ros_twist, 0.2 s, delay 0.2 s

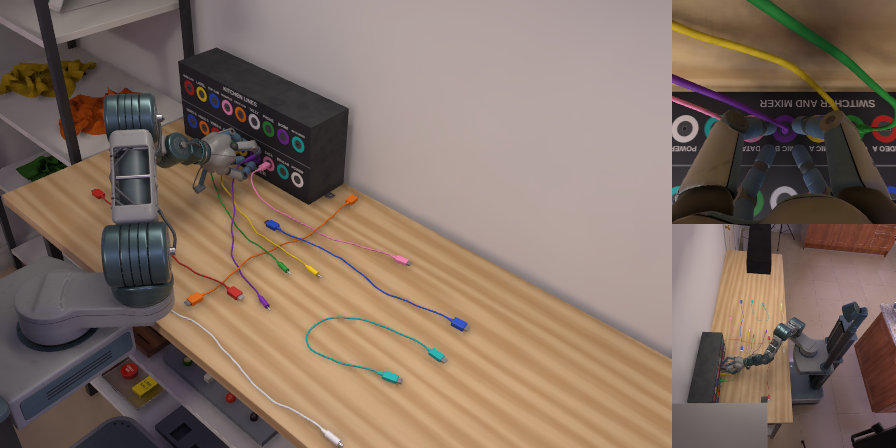R 708 151 76, 89 -3 -45, 33 70 63, 37, tips 0 -26 157, 28 0 158, 0 30 158, -30 0 159. Base. Camera -324 -940 1026, 63 48 -62, 64 -77 5

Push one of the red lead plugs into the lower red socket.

twist: {linear: {x: -0.124, y: -0.026, z: 0.084}, angular: {x: 0.06, y: 0.55, z: -0.17}}
gripper: {position: 0.034}
thumb: {thumb_x: 0.000, thumb_y: -0.005, thumb_z: 0.000}
index: {index_x: 0.000, index_y: 0.000, index_z: 0.000}
middle: {middle_x: 0.000, middle_y: 0.000, middle_z: 0.000}
ring: {ring_x: 0.005, ring_y: 0.000, ring_z: -0.003}
cmd_vel: {linear: {x: 0.000, y: 0.000}, angular: {z: 0.00}}
